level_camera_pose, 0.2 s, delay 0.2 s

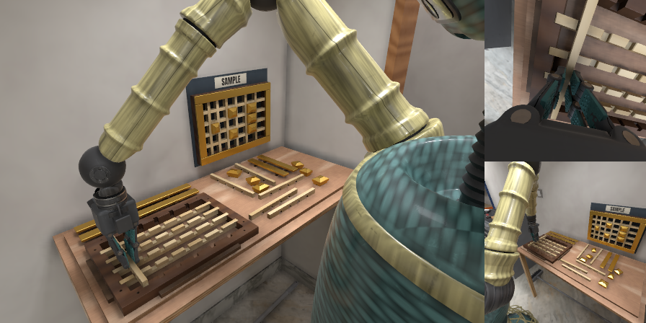R -288 471 534, 1 100 0, 75 -1 66, 11. Camera 533, -1 41 91, 100 3 0
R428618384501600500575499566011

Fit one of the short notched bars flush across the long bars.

R428620384502600500575499566000
